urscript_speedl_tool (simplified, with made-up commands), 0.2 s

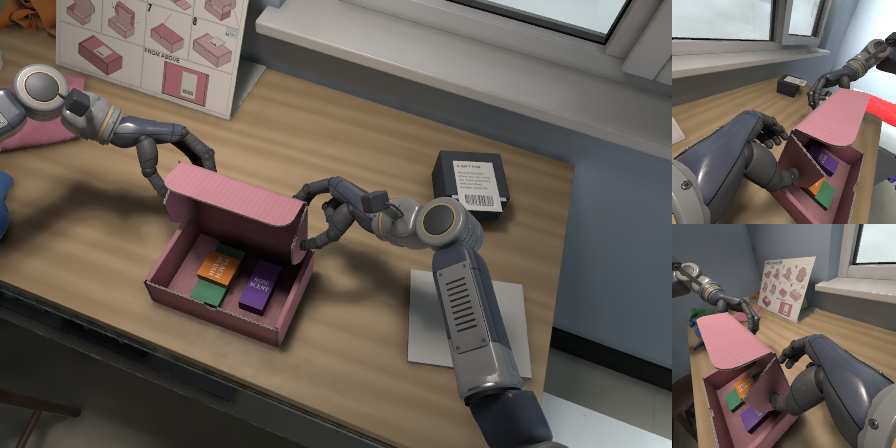R 2 655 449, -71 69 -12, -22 -6 97, 46, tips 14 16 124, 24 77 125, 6 77 125, -10 40 66, -21 39 59. L -174 654 510, 47 70 -54, -79 6 -61, 46, tips 14 -16 124, 21 -77 125, 4 -77 125, -12 -78 121, -27 -80 109. Base. Camera 807, 7 82 57, 100 -8 0

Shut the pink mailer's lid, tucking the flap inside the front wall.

right: speedl(in_tool([0.024, -0.052, 0.056, -0.20, -0.36, -0.74]), a=5)
right: rq_move(133)
right: set_thumb([0.003, 0.005, 0.000])
right: set_index([0.000, 0.000, 0.000])
right: set_middle([0.000, 0.000, 0.000])
right: set_ring([0.000, 0.000, 0.000])
right: set_little([0.000, 0.000, 0.000])
left: speedl(in_tool([0.026, 0.049, 0.060, 0.21, -0.36, 0.75]), a=5)
left: rq_move(134)
left: set_thumb([0.000, 0.000, 0.000])
left: set_index([0.000, 0.000, 0.000])
left: set_middle([0.000, 0.000, 0.000])
left: set_ring([0.000, 0.000, 0.000])
left: set_little([0.000, 0.000, 0.000])
set_base([0.000, 0.000, 0.00])
